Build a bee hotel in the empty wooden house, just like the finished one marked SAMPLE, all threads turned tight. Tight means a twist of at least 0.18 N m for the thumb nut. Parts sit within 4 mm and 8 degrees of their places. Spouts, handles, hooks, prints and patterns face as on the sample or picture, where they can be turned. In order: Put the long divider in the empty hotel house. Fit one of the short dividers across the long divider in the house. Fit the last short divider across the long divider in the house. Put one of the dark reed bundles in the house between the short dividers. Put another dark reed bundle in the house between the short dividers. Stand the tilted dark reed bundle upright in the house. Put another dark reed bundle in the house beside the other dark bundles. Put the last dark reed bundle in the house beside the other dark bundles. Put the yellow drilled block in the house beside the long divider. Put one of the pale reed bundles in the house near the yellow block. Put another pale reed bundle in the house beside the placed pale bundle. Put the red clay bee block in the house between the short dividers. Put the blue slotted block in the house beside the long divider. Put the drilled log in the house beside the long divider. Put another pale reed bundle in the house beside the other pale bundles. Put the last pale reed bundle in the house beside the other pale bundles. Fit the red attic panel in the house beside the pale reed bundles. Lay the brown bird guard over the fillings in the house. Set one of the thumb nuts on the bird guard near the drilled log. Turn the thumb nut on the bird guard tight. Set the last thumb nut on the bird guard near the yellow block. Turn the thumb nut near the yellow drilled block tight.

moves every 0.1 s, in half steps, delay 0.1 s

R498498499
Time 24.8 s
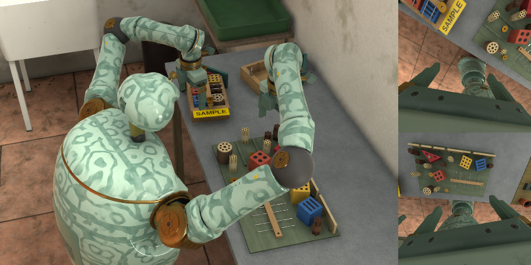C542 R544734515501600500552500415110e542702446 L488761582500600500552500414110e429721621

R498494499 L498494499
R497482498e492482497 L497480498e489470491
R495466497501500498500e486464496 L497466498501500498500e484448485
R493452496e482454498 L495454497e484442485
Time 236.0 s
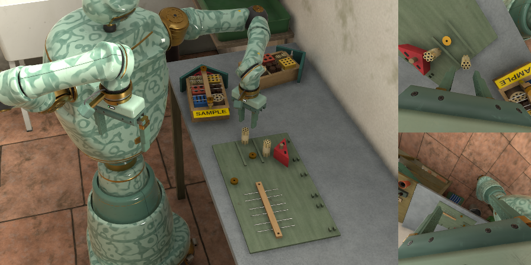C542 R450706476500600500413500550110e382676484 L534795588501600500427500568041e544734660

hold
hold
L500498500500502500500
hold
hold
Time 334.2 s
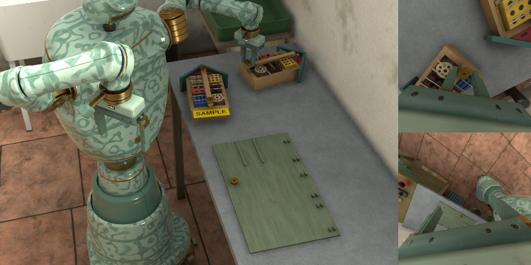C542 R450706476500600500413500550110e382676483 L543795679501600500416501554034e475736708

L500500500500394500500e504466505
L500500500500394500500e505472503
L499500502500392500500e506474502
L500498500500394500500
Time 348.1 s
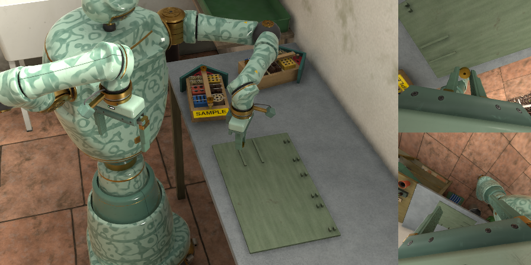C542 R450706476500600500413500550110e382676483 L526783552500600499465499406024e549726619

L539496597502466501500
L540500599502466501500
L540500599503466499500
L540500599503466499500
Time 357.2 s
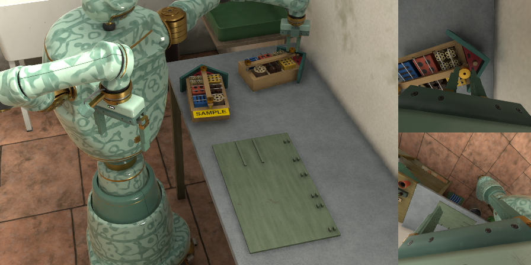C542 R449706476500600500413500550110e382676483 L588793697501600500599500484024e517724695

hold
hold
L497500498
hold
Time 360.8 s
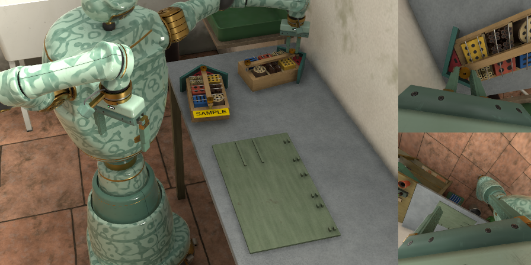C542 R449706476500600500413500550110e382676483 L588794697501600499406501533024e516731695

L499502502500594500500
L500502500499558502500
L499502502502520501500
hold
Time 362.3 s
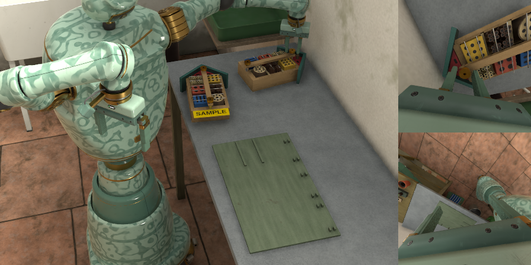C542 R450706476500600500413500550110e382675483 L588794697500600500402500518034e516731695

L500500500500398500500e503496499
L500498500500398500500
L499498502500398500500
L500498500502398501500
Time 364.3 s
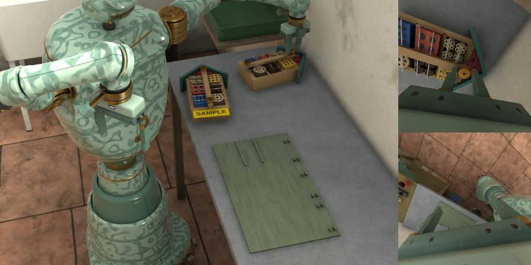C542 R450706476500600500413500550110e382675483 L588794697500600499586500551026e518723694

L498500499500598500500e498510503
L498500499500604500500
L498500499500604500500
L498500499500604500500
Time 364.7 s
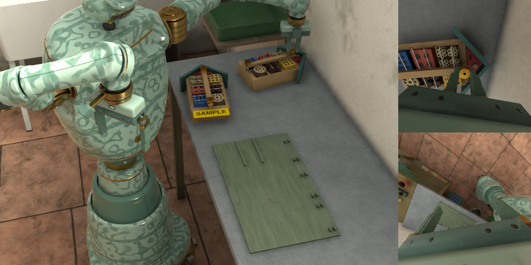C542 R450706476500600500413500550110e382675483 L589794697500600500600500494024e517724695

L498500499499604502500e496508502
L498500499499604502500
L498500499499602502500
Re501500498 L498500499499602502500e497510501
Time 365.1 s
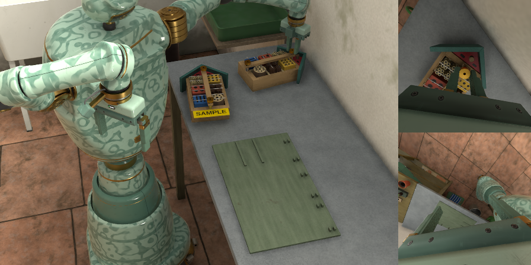C542 R450706476500600500413500550110e382676483 L589794697500600500566500425024e517725695

L498500499499602502500
L498500499499602502500
L497500501499602502500
L497500501499602502500e498512499
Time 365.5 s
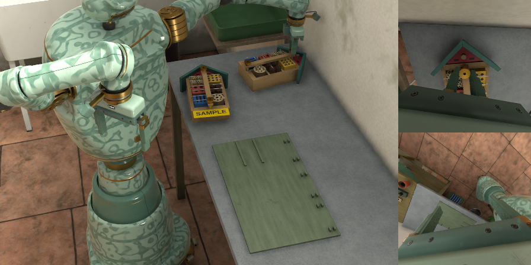C542 R450706476500600500413500550110e382676483 L589794697501600500495500400024e517727695

L497500501499602502500
L498500499499602502500
L498502499499602502500
L498502499499602502500e499514497
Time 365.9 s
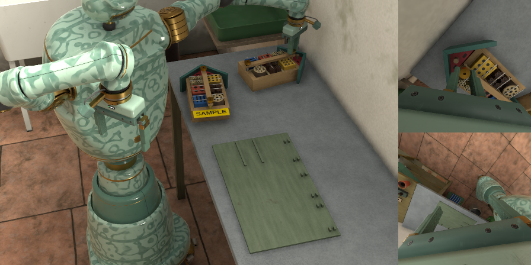C542 R450706476500600500413500550110e382676483 L589794697501600500426501433024e516729695

L498502499501602503500
L498502499501604503500
L497502501499602502500
L498502499499602502500e501510498
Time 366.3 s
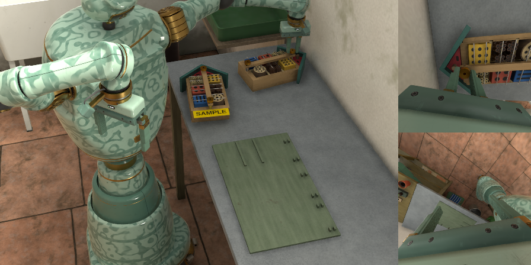C542 R450706476500600500413500550110e382676483 L589794697501600500400501505024e516731695

L498502499499602502500
L498502499499594502500
L498502499501560503500
hold
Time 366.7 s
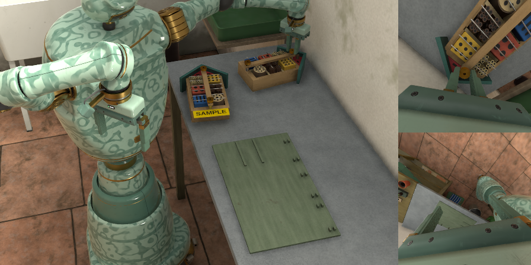C542 R449706476500600500413500550110e382676483 L588794697501600500430501572024e516732695

hold
hold
L500500500500500500500
hold
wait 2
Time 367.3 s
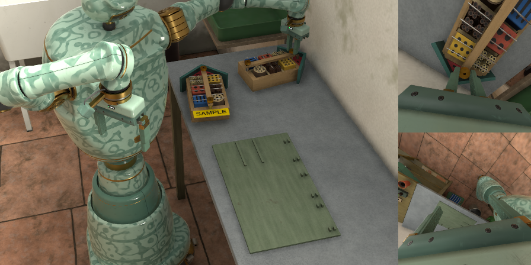C542 R450706476500600500413500550110e382676483 L588794697501600500438501578024e515732695

L500500500501456503511
L498500499501412503500
L498500499502398501500
L500500500500398500500e503494499
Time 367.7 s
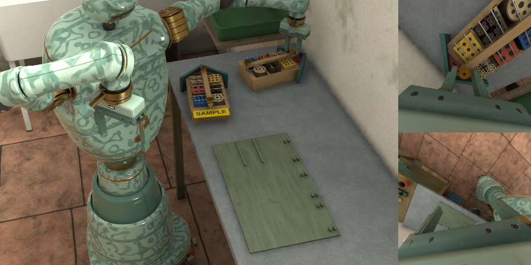C542 R450706476500600500413500550110e382676483 L588794697500600500411500546035e516731695

L499500502500398500500
L500500500500396500500
L500498500500398500500e503492499
L499498502500398500500
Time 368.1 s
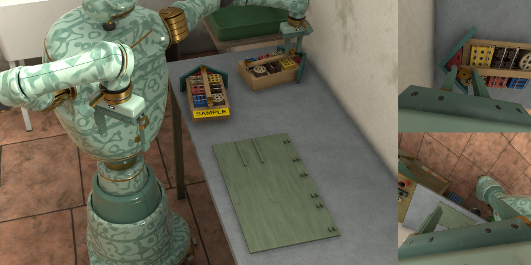C542 R450706476500600500413500550110e382676483 L589794697500600500405500470035e516729695

L497500501502398501500
L498500499502398501500e501496498
L500498500500398500500
L500498500500398500500
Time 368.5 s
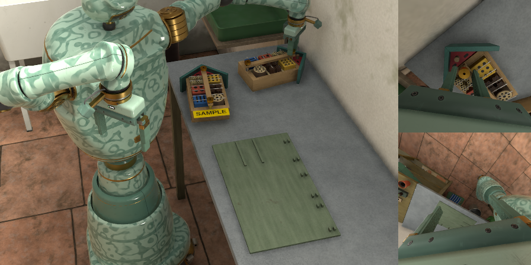C542 R450706476500600500413500550110e382676483 L588794697500600500454500411035e517727695

L500498500500398500500
L500498500501398498500e501496503
L499500502501398498500
L499500502500398500500
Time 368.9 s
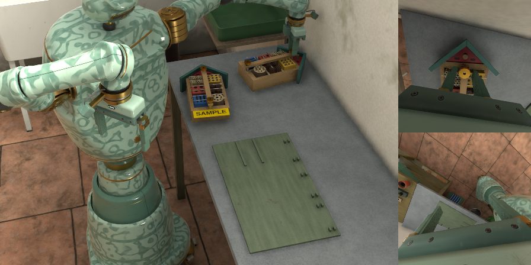C542 R450706476500600500413500550110e382676483 L588794697500600500529500404035e517726695

L498500499500398500500
L500498500500398500500e502498501
L500498500500398500500
L500498500500398500500
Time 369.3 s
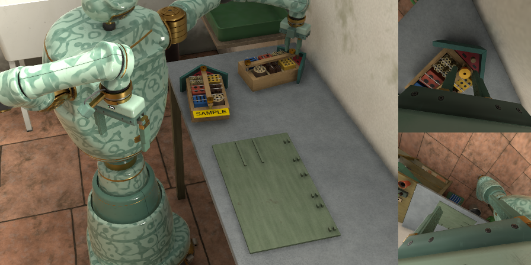C542 R450706476500600500413500550110e382676483 L589794697500600499588500453035e517724695

L497500501500398500500
L500500500501398498500e499498502
L499498502503398499500
L499498502500412500481
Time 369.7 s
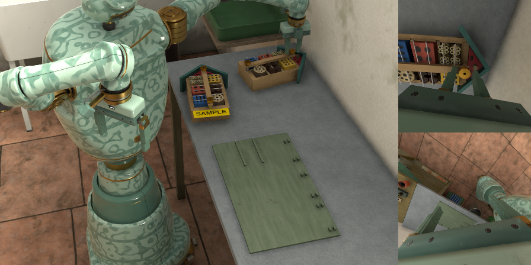C542 R450706476500600500413500550110e382676483 L589794697500600500596500528035e518723695

L500500500500484500500
L500500500500562500500
L500500500500596500500
L500500500500602500500e495512504
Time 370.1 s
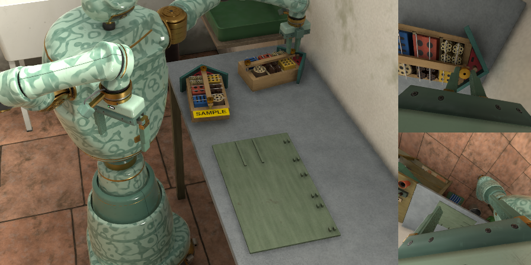C542 R450706476500600500413500550110e382676483 L588794697500600500597500523024e518722694

L498500499499602502500
L498500499499602502500
L498500499499602502500
L498500499499602502500
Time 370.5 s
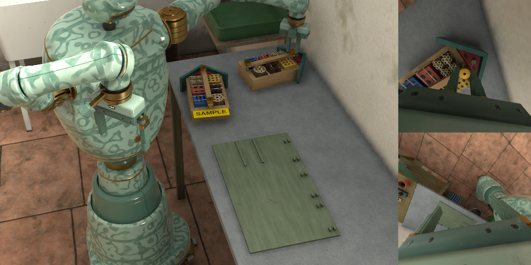C542 R450706476500600500413500550110e382676483 L589794697500600500585500448024e517724695

L498500499499602502500e499510502
L498500499499602502500
L498500499499602502500
L498500499499602502500
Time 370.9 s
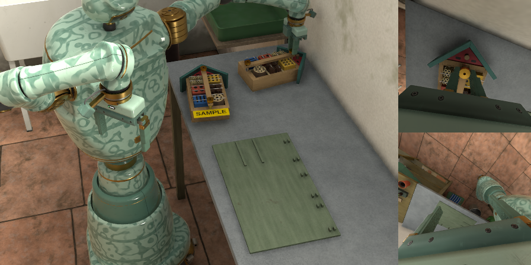C542 R450706476500600500413500550110e382676483 L589794697501600500524500403024e517726695

Re498500499 L498500499499602502500e500512500
L497500501499602502500
L497500501499602502500
L497500501499602502500
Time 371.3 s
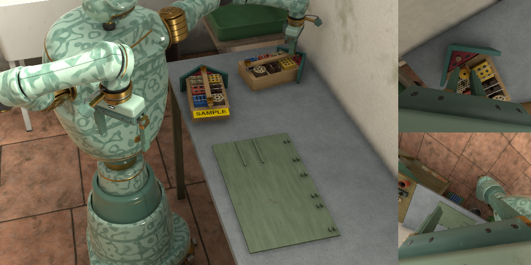C542 R450706476500600500413500550110e382676483 L589794697501600500449500414024e516727695

L497500501501602503500e499512497
L497500501501602503500
L498500499499602502500
L498502499499598502500
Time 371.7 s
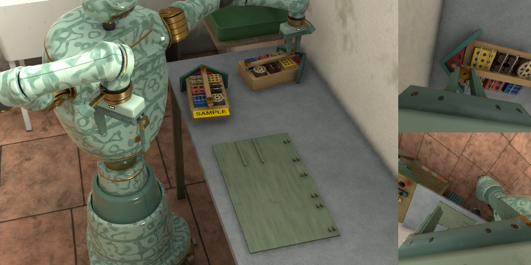C542 R450706476500600500413500550110e382676483 L588794697501600500403501475024e516729695

L500502500501574503500
L499502502501548503500
L499502502501536503500e502508497
L499502502501534503500
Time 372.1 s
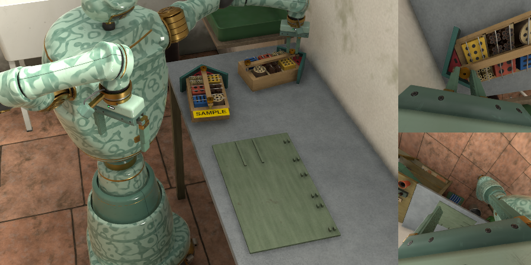C542 R449706476500600500413500550110e382676483 L588794697501600500403501525024e516730695

L500502500501532503500
L500502500501538503500
L500502500501562503500
L500502500502580501500
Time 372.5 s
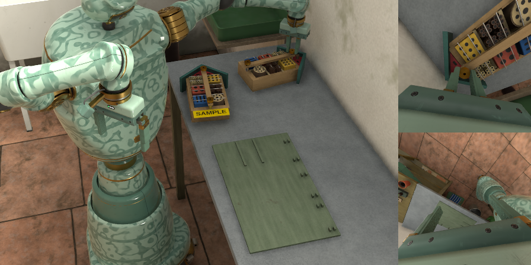C542 R449706476500600500413500550110e382676483 L588794697501600499415501553024e516731695

L500502500502556501500
L500502500502520501500
hold
hold
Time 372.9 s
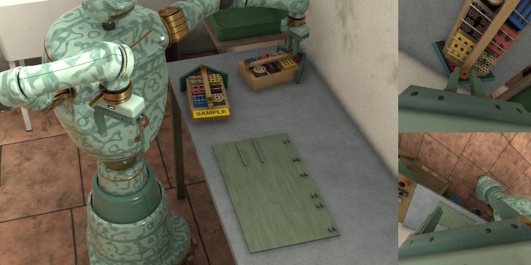C542 R449706476500600500413500550110e382676483 L588794697500600499437501578024e516731695

L500500500500500500500
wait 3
L500500500502456501511
L500500500502412501500
L500500500500398500500
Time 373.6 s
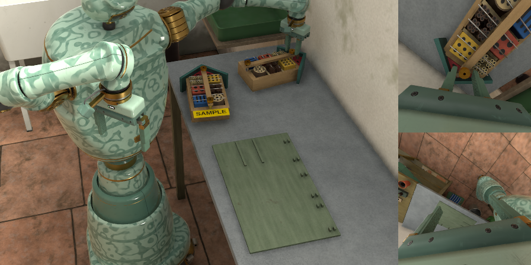C542 R450706476500600500413500550110e382676483 L588794697500600500421500562035e516731695

L500500500500398500500e498498499
L499500502500398500500
L499498502500398500500
L500498500502398501500
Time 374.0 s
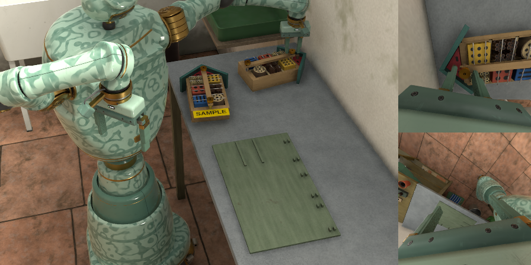C542 R450706476500600500413500550110e382676483 L588794697500600499401500488035e516729695

L498500499502398501500
L498500499501398498500e499498502
L500498500501398498500
L499498502500396500500
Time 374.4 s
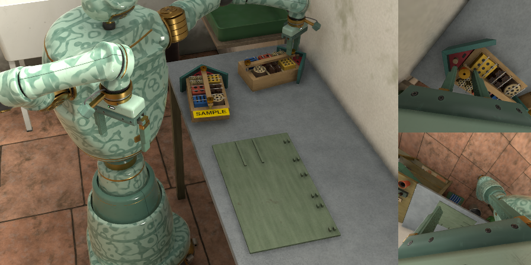C542 R450706476500600500413500550110e382676483 L588794697500600500438500422035e517727695

L499498502500396500500
L500498500500398500500e500496500
L500500500500398500500
L500500500500398500500
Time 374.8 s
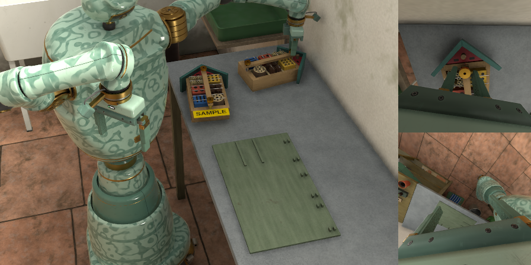C542 R450706476500600500413500550110e382676483 L588794697500600500511500401035e517725695

L500498500501398498500
L498498499501398498500e498498503
L498500499500398500500
L499500502500398500500
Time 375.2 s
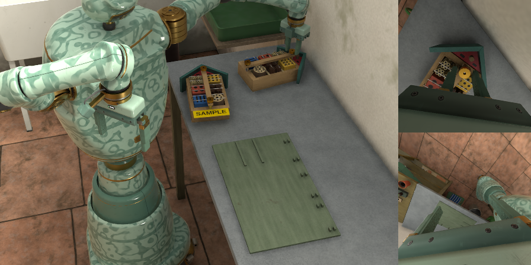C542 R450706476500600500413500550110e382676483 L588794696500600500578500437035e517724695

L499498502500398500500
L500498500500398500500
L500500500501398498500e502500501
L500500500501398498500
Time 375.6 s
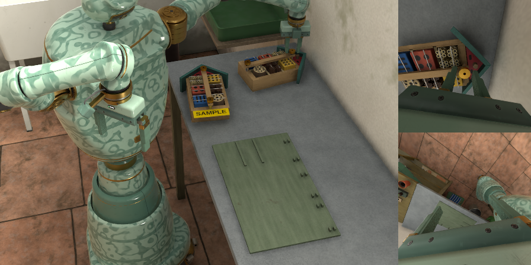C542 R450706476500600500413500550110e382676483 L588794697500600500599500511035e518722694

L499498502500412500481
L499498502500484500500
L500500500500562500500
L498500499500596500500
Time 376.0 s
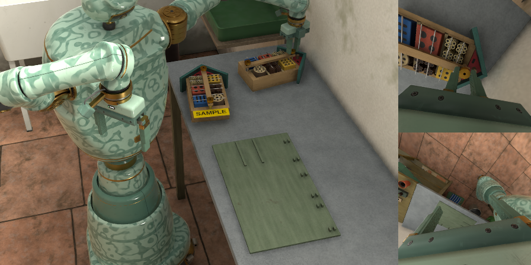C542 R450706476500600500413500550110e382676483 L588794697500600500591500542024e518722694

L498500499500604500500e498508503
L498500499500604500500
L498500499499602502500
L498500499499602502500e499510502
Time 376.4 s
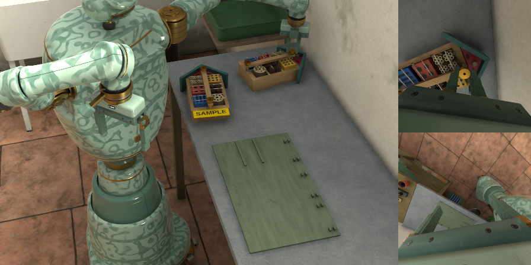C542 R450706476500600500413500550110e382676483 L589794697500600500594500466024e517723695

L498500499499602502500
L498500499499604502500
L498500499499604502500
L497500501499602502500e502508501
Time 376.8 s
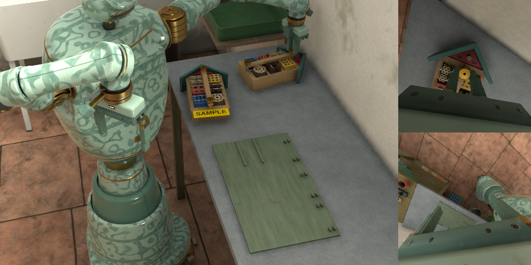C542 R450706476500600500413500550110e382676483 L589794697501600500542500409024e517724695

L497500501499602502500
L497500501499602502500
Re498500499 L497500501501602503500e501512498
L497500501501602503500
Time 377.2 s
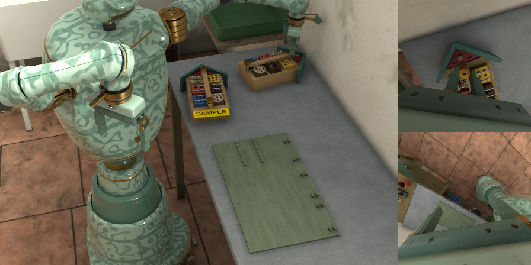C542 R450706476500600500413500550110e382676483 L589794697501600500466500406024e517725695

L497500501499602502500
L497500501499602502500
L497500501501602503500e499512497
L497500501501602503500
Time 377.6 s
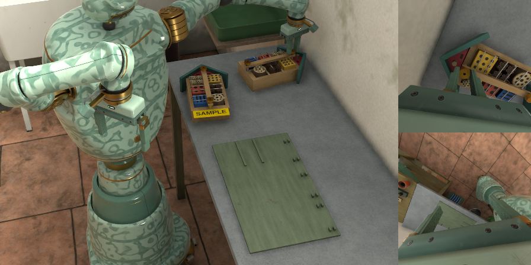C542 R450706476500600500413500550110e382676483 L589794697501600500410501457024e516727695

L497500501501602503500
L497500501501602503500
L499500502501604503500
L499500502501604503500e502508497
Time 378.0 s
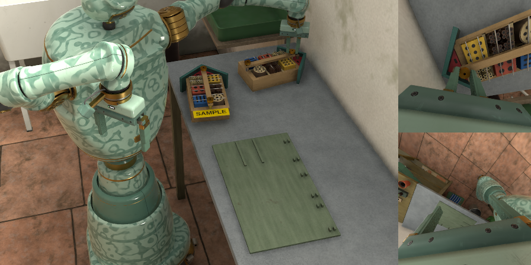C542 R450706476500600500413500550110e382676483 L588794697501600499405501533024e516729695

L500500500501596503500
L500500500501558503500
L500500500502520501500
hold
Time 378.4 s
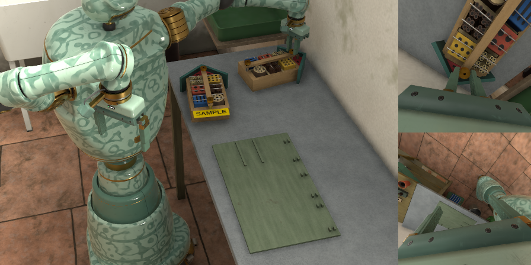C542 R449706476500600500413500550110e382676483 L588794697501600499437501578024e516731695

hold
L500500500502456501510
L500500500502412501500e504496498
L500500500502398501500
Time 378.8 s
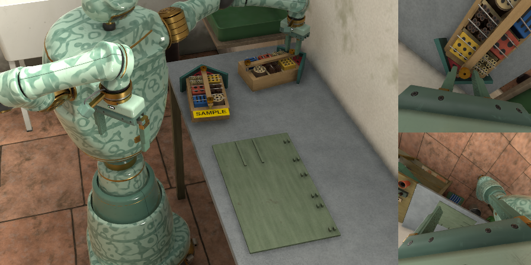C542 R450706476500600500413500550110e382676483 L588794697500600500421501562034e516730695

L499500502502398501500
L499500502500398500500
L498498499500396500500e500496500
L498498499500396500500
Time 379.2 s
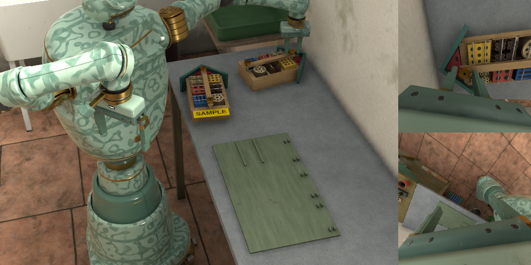C542 R450706476500600500413500550110e382676483 L588795697500600500401500489034e517728695

L499500502500398500500
L500500500500398500500
L500498500500398500500e503494499
L500498500500398500500
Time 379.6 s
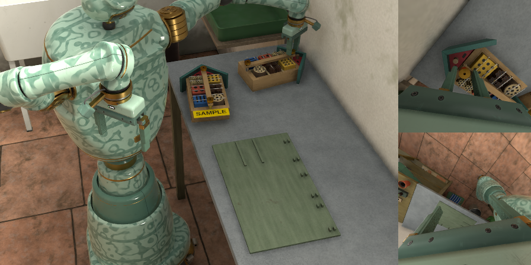C542 R450706476500600500413500550110e382676483 L588795697500600499438500422034e517727695

L499498502502398501500
L500498500502398501500e500496500
L498500499501396498500
L500500500501396498500
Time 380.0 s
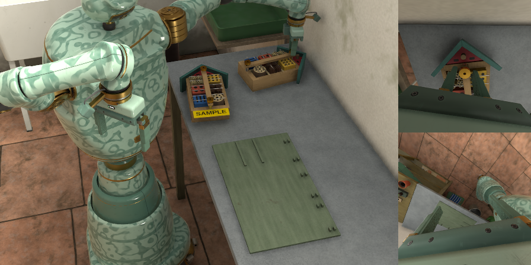C542 R450706476500600500413500550110e382676483 L588794697500600500511500401034e517725695

L500498500500398500500
L500498500500398500500e500498500
L499500502500398500500
L499500502500398500500
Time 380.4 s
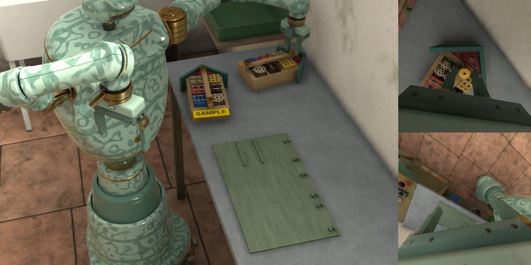C542 R450706476500600500413500550110e382676483 L589794697500600500578500438034e518724694

L498498499501398498500
L498498499501396498500
L499498502500398500500e500498500
L500500500500398500500
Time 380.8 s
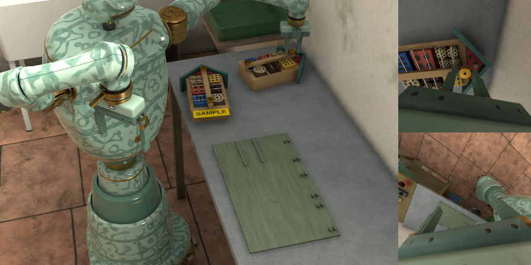C542 R450706476500600500413500550110e382676483 L588794697500600500599500511034e518722694

L500500500500412500482
L500500500500484500500
L500498500500562500500
L500498500500596500500
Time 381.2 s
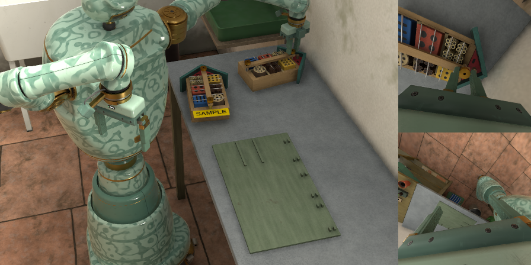C542 R450706476500600500413500550110e382676483 L588795697500600500590501543024e518722694

L500498500498602499500e495508504
L500498500498604499500
L498498499500604500500
L498498499500602500500e498510503
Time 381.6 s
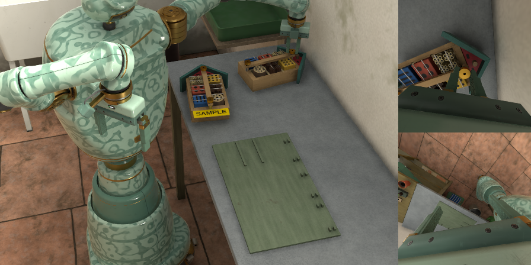C542 R450706476500600500413500550110e382676483 L588795697500600500594500467024e518723694

L498498499499602502500
L498498499499602502500
L498498499499602502500
L497500501499602502500e499510502
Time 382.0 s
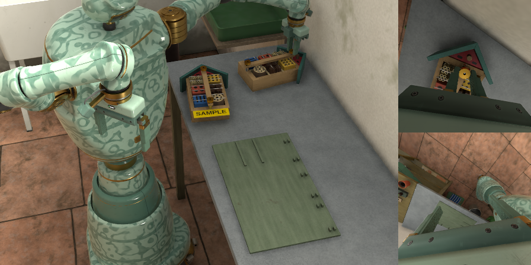C542 R450706476500600500413500550110e382676483 L589795697500600500544500410024e517724695

L497500501499602502500
L498500499499602502500
L498500499499604502500
Re498500499 L498500499499604502500e501510498
